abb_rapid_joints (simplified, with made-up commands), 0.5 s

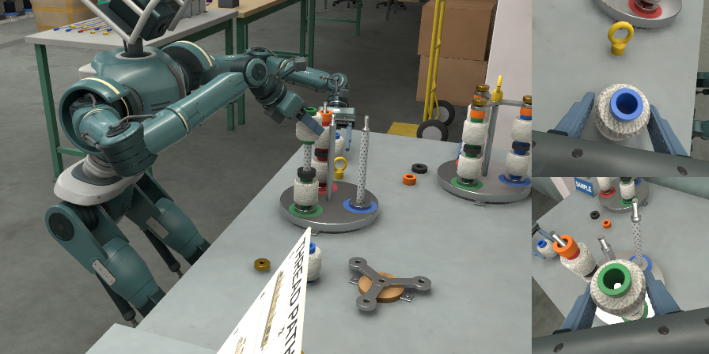R joints 97 45 -74 108 -91 62 17, 516 -69 242, 48 56 -67, 76 -65 0, 57. L joints 71 74 -78 87 -48 67 -77, 479 321 44, 16 -72 -67, -98 -22 0, 66. Torso joints 234. Base. Camera 879 -1309 698, -32 85 -41, 93 36 0
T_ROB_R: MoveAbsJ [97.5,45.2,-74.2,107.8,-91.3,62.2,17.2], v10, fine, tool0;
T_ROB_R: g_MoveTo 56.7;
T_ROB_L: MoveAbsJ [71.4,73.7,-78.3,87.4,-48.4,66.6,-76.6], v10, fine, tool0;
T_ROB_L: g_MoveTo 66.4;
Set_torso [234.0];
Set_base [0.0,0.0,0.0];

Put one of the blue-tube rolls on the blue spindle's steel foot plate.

T_ROB_R: MoveAbsJ [91.9,47.5,-78.9,111.9,-98.1,55.3,18.9], v150, fine, tool0;
T_ROB_R: g_MoveTo 47.0;
T_ROB_L: MoveAbsJ [71.4,74.0,-78.1,87.7,-48.5,66.5,-76.7], v10, fine, tool0;
T_ROB_L: g_MoveTo 46.2;
Set_torso [232.1];
